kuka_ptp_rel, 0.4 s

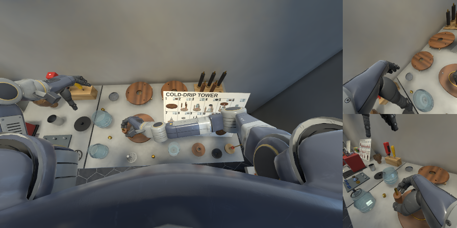R joints 10 37 -106 88 -10 -34 114, 287 228 139, -23 67 -71, 93 37 4, 32, tips 15 24 124, 24 70 125, 6 70 125, -10 40 66, -21 39 60. L joints 97 48 -67 114 66 -84 -15, 400 371 313, 5 -1 -100, -96 27 -6, 96, tips 15 12 123, 21 -106 124, 4 -106 125, -13 -107 122, -28 -104 102. Torso joints 709. Base. Head -3 66. Camera 92 -1 767, 41 -2 -91, -5 -100 0

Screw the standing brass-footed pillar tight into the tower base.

R: PTP_REL {A1 -0.54, A2 0.25, A3 -0.21, A4 -0.52, A5 -0.64, A6 0.17, A7 1.20}
L: PTP_REL {A1 0.09, A2 -0.13, A3 -0.12, A4 0.00, A5 -0.10, A6 0.07, A7 -0.10}
SET_torso({t1 0.8})
